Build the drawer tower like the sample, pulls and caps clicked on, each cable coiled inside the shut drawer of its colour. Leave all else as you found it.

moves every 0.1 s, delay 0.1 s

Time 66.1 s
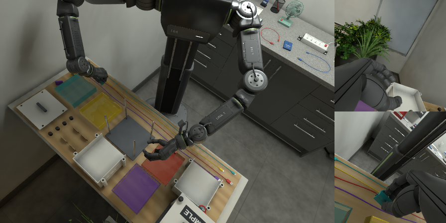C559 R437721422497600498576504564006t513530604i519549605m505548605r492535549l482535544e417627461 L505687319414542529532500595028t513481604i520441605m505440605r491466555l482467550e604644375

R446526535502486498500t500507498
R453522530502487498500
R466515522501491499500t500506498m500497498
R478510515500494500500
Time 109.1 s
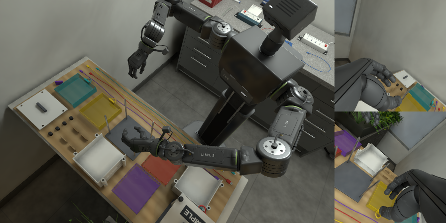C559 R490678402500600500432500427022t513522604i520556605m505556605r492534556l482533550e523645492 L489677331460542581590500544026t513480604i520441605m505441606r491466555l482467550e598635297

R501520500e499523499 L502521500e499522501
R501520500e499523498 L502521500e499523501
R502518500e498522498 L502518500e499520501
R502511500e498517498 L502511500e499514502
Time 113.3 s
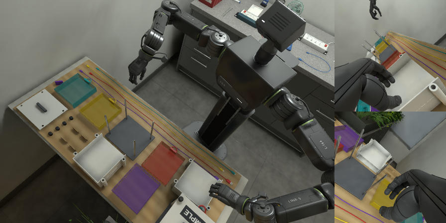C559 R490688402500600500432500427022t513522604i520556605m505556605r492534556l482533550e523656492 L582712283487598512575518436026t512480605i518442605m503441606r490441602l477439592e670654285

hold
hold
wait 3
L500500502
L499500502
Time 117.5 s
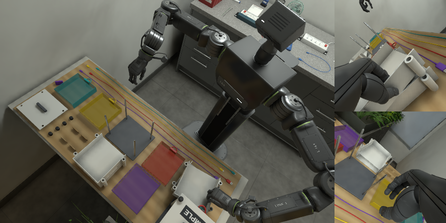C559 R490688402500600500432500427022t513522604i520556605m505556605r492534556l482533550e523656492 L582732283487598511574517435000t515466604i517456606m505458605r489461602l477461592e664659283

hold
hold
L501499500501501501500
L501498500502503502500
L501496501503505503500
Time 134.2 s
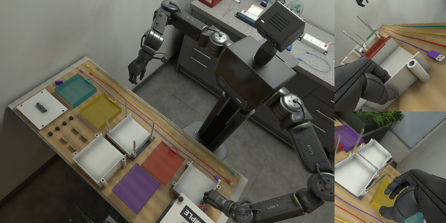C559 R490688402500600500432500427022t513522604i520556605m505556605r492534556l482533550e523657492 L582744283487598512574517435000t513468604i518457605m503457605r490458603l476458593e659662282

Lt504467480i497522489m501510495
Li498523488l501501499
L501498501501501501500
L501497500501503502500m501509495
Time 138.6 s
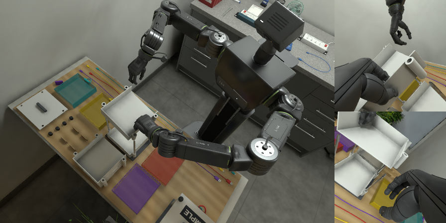C559 R490688402500600500432500427022t513522604i520556605m505556605r492534556l482533550e523657492 L500686343477593528557536426000t513467604i518457606m502459604r490460602l476460592e594645301

hold
Ll501501500
hold
hold
L502501500500500500500
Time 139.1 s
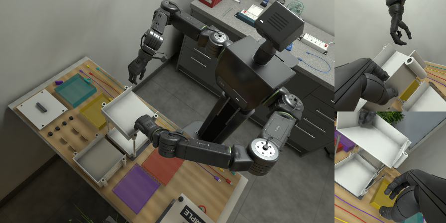C559 R490688402500600500432500427022t513522604i520556605m505556605r492534556l482533550e523657492 L500686342477593528557536426000t513467604i518457606m502459604r490460602l476460592e594645301

L501503500499500499500
L501507501498499498500
L501510501497499497500
L501513502496499497500
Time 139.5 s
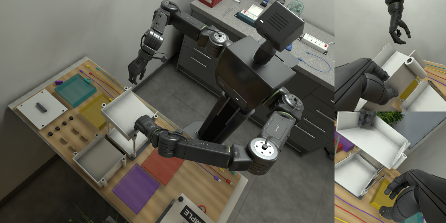C559 R490688402500600500432500427022t513522604i520556605m505556605r492534556l482533550e523657492 L500687342478594527557534426000t513467604i518457606m502459604r490460602l477460592e594645301

L501514502497499497500
L501512501498499498500
L501511500
L501508500498500499500
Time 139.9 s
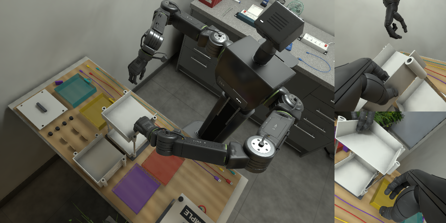C559 R490688402500600500432500427022t513522604i520556605m505556605r492534556l482533550e523657492 L500693343482596523560529425000t513467604i518457606m502459604r490460602l477460592e592645303

L501507501498500498500t500468481r500501500l501501499
L501505501497500498500
L501503501497500498500
L501501500
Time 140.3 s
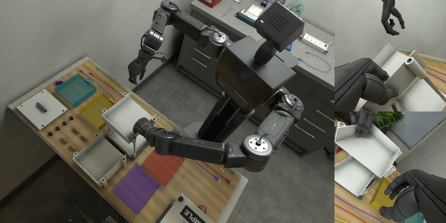C559 R490688402500600500432500427022t513522604i520556605m505556605r492534556l482533550e523657492 L499696343484597520560526425000t513467604i518457606m502459604r489460602l477460591e591646304

L501500500499500499500
hold
Li497526485r500502499l500501500
hold
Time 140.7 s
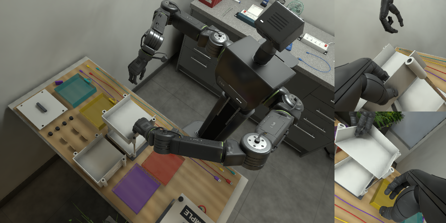C559 R490688402500600500432500427022t513522604i520556605m505556605r492534556l482533550e523657492 L499696343486597518561523424000t513467604i518457606m502459604r489460602l477460591e590645305

hold
L502503501
L502508500
L502518500
L501526500
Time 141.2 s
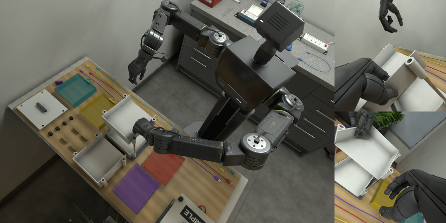C559 R490688402500600500432500427022t513522604i520556605m505556605r492534556l482533550e523657492 L499698343486597518561523424000t513467604i518457606m502459604r489460602l477460592e589647305

L501534500
L501540500
L502543500
L502543501
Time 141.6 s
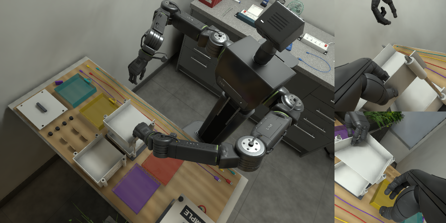C559 R490688402500600500432500427022t513522604i520556605m505556605r492534556l482533550e523657492 L499709343486597518561523424000t513467604i518457606m502459604r489460602l477461592e588653305

L502541501
L501537501
L501529500501500501500
L501522501
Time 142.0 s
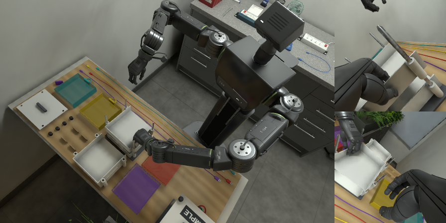C559 R490688402500600500432500427022t513522604i520556605m505556605r492534556l482533550e523657492 L499724343486597518561523424000t513467604i518457606m502459604r489460602l477461592e587662307

L501513501
L501506500
L501502500
hold
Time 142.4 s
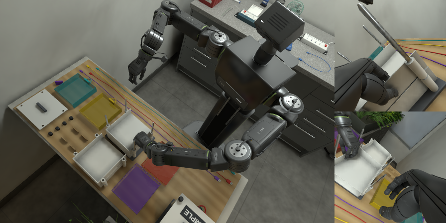C559 R490688402500600500432500427022t513522604i520556605m505556605r492534556l482533550e523657492 L499730343486597519561524424000t513467604i518457606m502459604r489460602l477461592e587667308

Lt499467481m502507497
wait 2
L501500501500500500500t498482492i498514494m502504498r500501500
Lt500499500i500500501m500500499r500499500l500499500
Lt500501500i500499500m500499500
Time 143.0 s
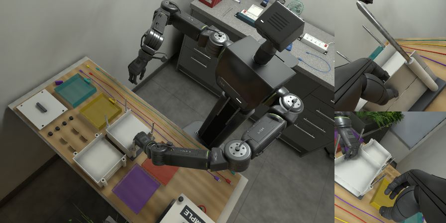C559 R490688402500600500432500427022t513522604i520556605m505556605r492534556l482533550e523657492 L499730343486597519561523424000t513468604i520457606m502459605r489460602l477461592e586667308

L502500500500501500500i498498500m499498500r500498500l500498500
Lt499501499i499498500m499497500r500497500l500497500
Lt499502499i500497499m499497499r500496500l500497500
Lt500508500i500491500m500489500r500491500l499488501
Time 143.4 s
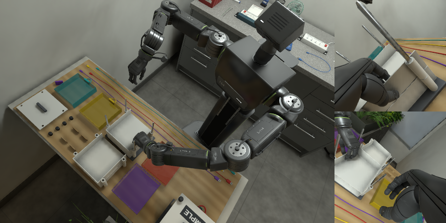C559 R490688402500600500432500427022t513522604i520556605m505556605r492534556l482533550e523657492 L499731343486597519561523424003t513470604i518454606m501457605r489458602l477458591e586667308

Lt500509500r500488500l499489500
Lt500505501i499494500m501493501r500492500l500490500
Lt500499501m502498501r501495500l500495500
Lt500497500l501497500
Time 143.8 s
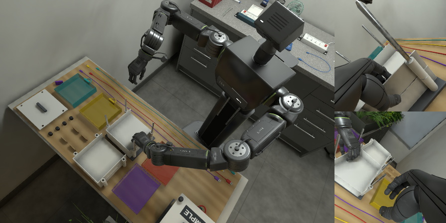C559 R490688402500600500432500427022t513522604i520556605m505556605r492534556l482533550e523657492 L499731343486597519561523424019t513478604i518446606m502447605r489447602l476446592e586667308

Lm501500500
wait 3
L502495500t500505500i500495500m500495500r500495500l500495500
L502490500
L502479500
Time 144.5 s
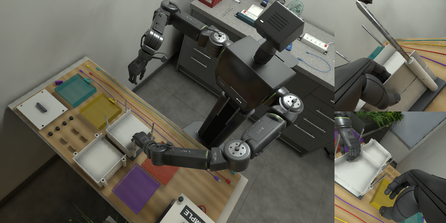C559 R490688402500600500432500427022t513522604i520556605m505556605r492534556l482533550e523657492 L499730343486597519561523424018t513476604i517445605m503446605r490445602l477443592e586667308

L502467500
L502452499
L502441499
L502433500
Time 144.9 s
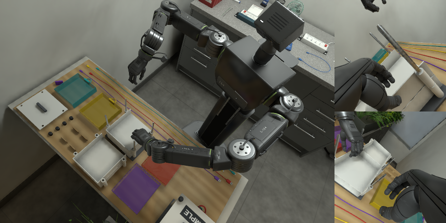C559 R490688402500600500432500427022t513522604i520556605m505556605r492534556l482533550e523657492 L499720343486597519561523424026t513480604i517441605m503442605r490441602l477440592e587660306

L502430500
L502436500
L503447500
L502464500
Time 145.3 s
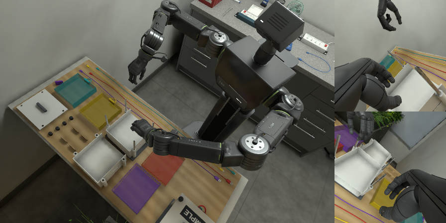C559 R490688402500600500432500427022t513522604i520556605m505556605r492534556l482533550e523657492 L499697343486597519561523424026t513480604i517441605m503442605r490441602l477440592e590646305

L502478500
hold
L502496500
hold
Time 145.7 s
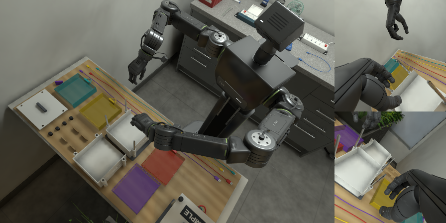C559 R490688402500600500432500427022t513522604i520556605m505556605r492534556l482533550e523657492 L499687343486597519561523424026t513480604i517441605m503442605r490441602l477440592e590640306

L502499500
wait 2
B499497505
B498492513
B497486523
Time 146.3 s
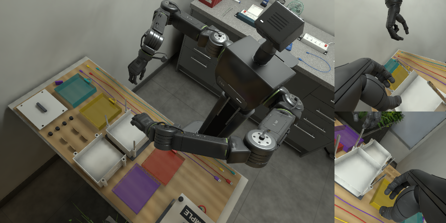C559 R490688401500600500432500427022t513522604i520556605m505556605r492534556l482533550e522657492 L499687343486597519561523424026t513480604i517441605m503442605r490441602l477440592e591640306

B496481532
B495476541
B495471548
B494467556
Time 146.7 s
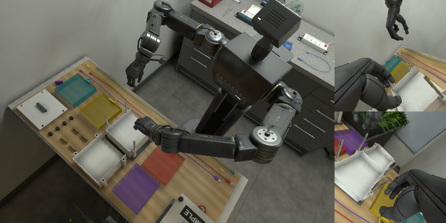C559 R488688396500600500439500421022t513522604i520556605m505556605r492534556l482533550e512657489 L503687338485597517568523430026t513480604i517441605m503442605r490441602l477440592e597640310

B493463562
B493459568
B493456573
B492454577
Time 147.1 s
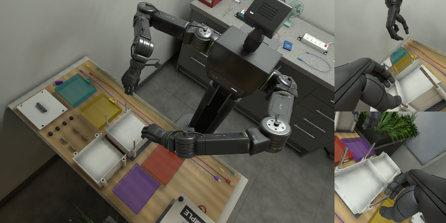C559 R485688385500600500455500411022t513522604i520556605m505556605r492534556l482533550e491657480 L511687331481597514580523444026t513480604i517441605m503442605r490441602l477440592e608640321

B492453579
B492452580
B493452580
B493453579
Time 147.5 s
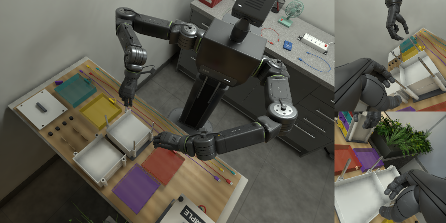C559 R485688370500600500477500403022t513522604i520556605m505556605r492534556l482533550e468657464 L522687324479597509591523465026t513480604i517441605m503442605r490441602l477440592e620641337

B493454577
B492456574
B493458570
B493461565
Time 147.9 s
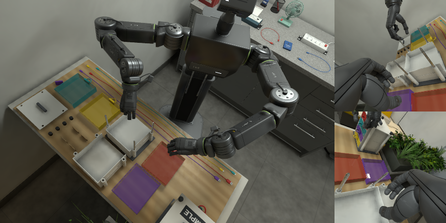C559 R489688354500600500504500400022t513522604i520556605m505556605r492534556l482533550e446657437 L537687319477597504597523489026t513480604i517441605m503442605r490441602l477440592e628641359

B494465559
B494470551
B495474543
B496479535
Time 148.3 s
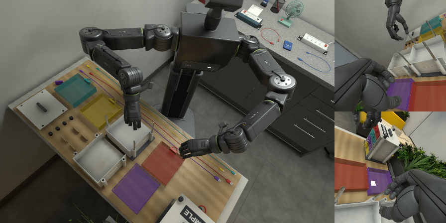C559 R493688344500600500521500402022t513522604i520556605m505556605r492534556l482533550e438657420 L547687318477597500597523506026t513480604i517441605m503442605r490441602l477440592e630641372

B497485527
B498490518
hold
hold
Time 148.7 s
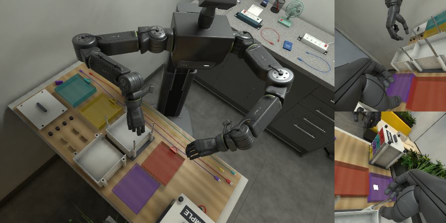C559 R496688340500600500527500404022t513522604i520556605m505556605r492534556l482533550e436657414 L551687318477597498596523513026t513480604i517441605m503442605r490441602l477440592e630640377

hold
hold
hold
hold
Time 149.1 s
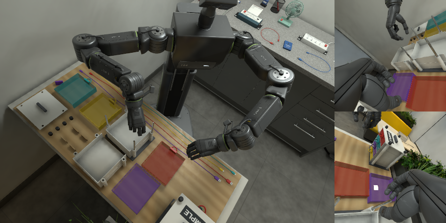C559 R496688340500600500527500404022t513522604i520556605m505556605r492534556l482533550e436657414 L551687318477597498596523513026t513480604i517441605m503442605r490441602l477440592e630640377

Ri500501500
Rt500495501i500508502m500504501r500499502
Rt500484502i500519502m500514502r500499515l501498509
Rt500474500i498527499m499525501r498516539l500504528
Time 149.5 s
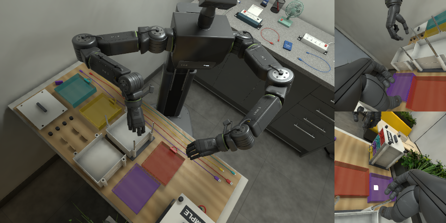C559 R496688340500600500527500404024t513521604i520559606m505557605r492533556l482533550e436657414 L551687318477597498596523513026t513480604i517441605m503442605r490441602l477440592e630640377

Rt500473498i498524497m499527499r498542544l496529539
Ri498514497m499520498r498552529l492552527
Ri499506499r500540509
Rr500520499l498526497
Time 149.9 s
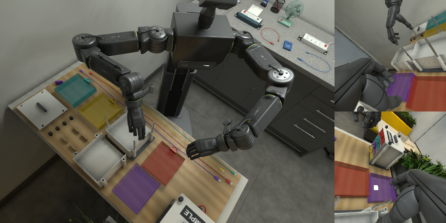C559 R496688340500600500527500404080t512492604i518587605m504586606r489568603l478558591e436657414 L551687318477597498596523513026t513480604i517441605m503442605r490441602l477440592e630640377

Rr500509498l501510496
Rl501506497
hold
Rr500501500l500503498
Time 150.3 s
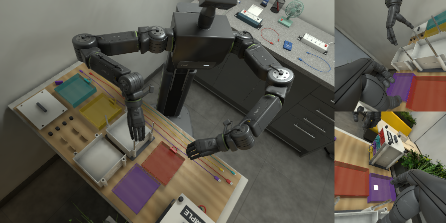C559 R496688340500600500527500404080t512490603i517589604m504590605r489589602l477585587e436657414 L551687318477597498596523513026t513480604i517441605m503442605r490441602l477440592e630640377

R500499500500499500500t500507501i500494501m499497500r500496500l500497502
R496500496501496500500t500513501i500488501m499491500r500490500l500492504
R490500489502492501500t500515501i500486501m500488500r500488500l500490505
R481502477504485502500t500512500i500488500m500488500r500488500l500490503
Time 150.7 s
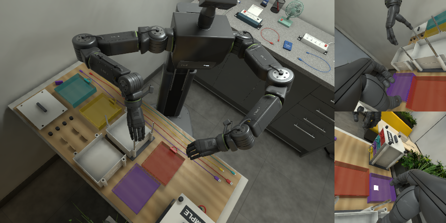C559 R495688339500600500529500404075t513496604i517582605m503586605r489585602l477583588e436657414 L551687318477597498596523513026t513480604i517441605m503442605r490441602l477440592e630640377

R472505466506479503500t500512500i500489500m500488500r500488500l500489502
R465512457507474504500t500513500i500489500m500488500r500488500l500488500
R462520454507472505500t500512500i500488500m500488500r500488500
R464533456507472505500t500504500i500495500m500488500r500490500
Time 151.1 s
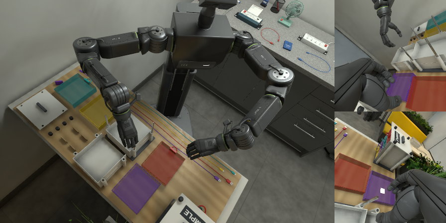C559 R486690329496600507550508414044t513512605i517567606m503570605r490569602l477567594e438658408 L551687318477597498596523513026t513480604i517441605m503442605r490441602l477440592e630640377

R468543462506475505500t500503500i500495500m500495500r500495500l500501499
R473547468504479505500t500499500i500499500m500500499r500497500l500498500
R478544475502483505500t501510498i500493499m500499499r500498500l500497500
R484535483501487504500t500502500i500499500m500497500
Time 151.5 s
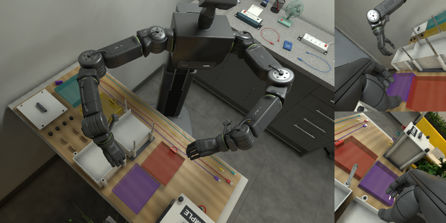C559 R474703314488599512573517434030t513517605i517560606m503561605r490561602l477564592e446662395 L551687318477597498596523513026t513480604i517441605m503442605r490441602l477440592e630640377

R490524489501491503500t501508498i500495499m500498500
R496512495t501516495i500492497m500495499
Rt500498500i500502500m500499500
Rt499493502m500500501
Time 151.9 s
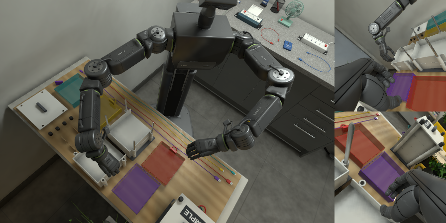C559 R469714308484598512580520444011t514531602i517552603m503557604r490559602l477561592e452666388 L551687318477597498596523513026t513480604i517441605m503442605r490441602l477440592e630640377

hold
hold
R501503501
R501508501
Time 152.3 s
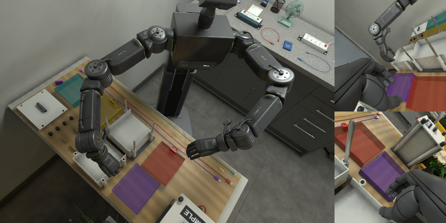C559 R469714308483598512580521444025t512521604i517558605m503558605r490559602l477561592e452666388 L551687318477597498596523513026t513480604i517441605m503442605r490441602l477440592e630640377

R501516501
R501522501
R501529501e506509494
R501532500
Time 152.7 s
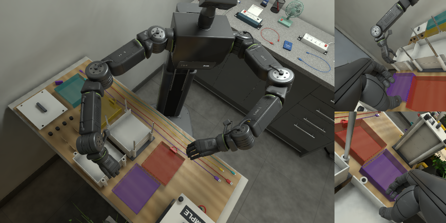C559 R469720308483598512580521444025t512521604i517559605m503558605r490559602l477561592e452668388 L551687318477597498596523513026t513480604i517441605m503442605r490441602l477440592e630640377

R501529501
R501525502
R501516502
R501510501
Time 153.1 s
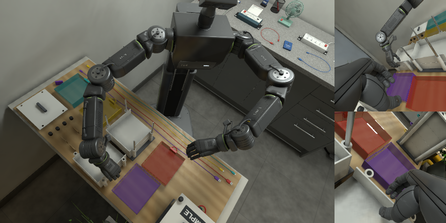C559 R469730308483598512580521444025t512521604i517559605m503558605r490559602l477561592e454671387 L551687318477597498596523513026t513480604i517441605m503442605r490441602l477440592e630640377

hold
hold
R501499502
hold
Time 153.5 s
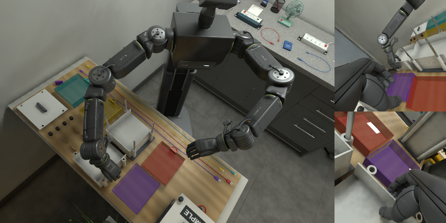C559 R469732308483598512580521444025t512521604i517559605m503558605r490559602l477561592e454672387 L551687318477597498596523513026t513480604i517441605m503442605r490441602l477440592e630640377

R501499502
Rt500503500i500498500m500497500r500497500l500497500
Rt500506500i500496500m500495500r500495500l500495500
Ri500496500m500494500r500495500l500495500
Rt500505500i500496500m500494500r500495500l500495500
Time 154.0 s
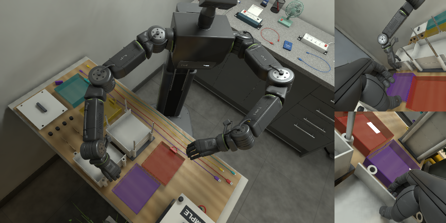C559 R469732308483598512580521444021t512523605i517557605m503556605r490556602l477558592e454672387 L551687318477597498596523513026t513480604i517441605m503442605r490441602l477440592e630640377

Rt500504500i500495500m500494500r500495500l500495500
Rt500504500m500494500r500495500l500495500
Rt500504500i500495500m500494500r500495500l500495500
Rt500505500i500495500m500494500r500495500l500495500
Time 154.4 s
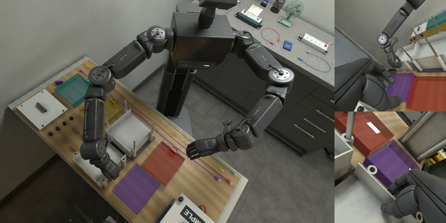C559 R469732308483598512580521444008t513529605i517551605m503549606r490550602l476552592e454672387 L551687318477597498596523513026t513480604i517441605m503442605r490441602l477440592e630640377

Rt500505500i500495500m500499499r500495500l500495500
Rt500505500i500495500r500495500l501495500
Rt500500499i500495500
Rt501514494i500493497m500494498r500496500l500496500
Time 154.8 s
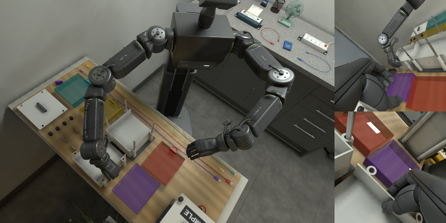C559 R469732308483598512580521444001t513532605i517546606m503546605r489544602l477545592e454672387 L551687318477597498596523513026t513480604i517441605m503442605r490441602l477440592e630640377

Rt503527486i499486493m501491497r501496498l500497500
Rt506537478i499482489m501489495r501495497
Rt505535478r501494497
Rt505534479r501496498
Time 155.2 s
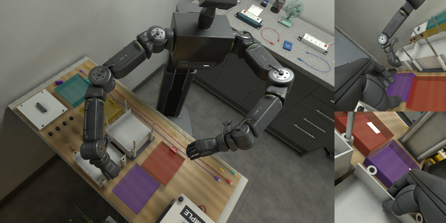C559 R469733308483598512580521444000t513534604i517544605m504543605r490542602l477542592e454672387 L551687318477597498596523513026t513480604i517441605m503442605r490441602l477440592e630640377

hold
Ri500480490m501490495
hold
hold
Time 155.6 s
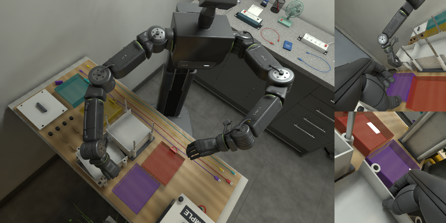C559 R469733308483598512580520444000t514535604i516546605m504544605r490541601l477542592e454672387 L551687318477597498596523513026t513480604i517441605m503442605r490441602l477440592e630640377

hold
Rt503533480i499481490m499489494r500499499
R502498502
hold
hold
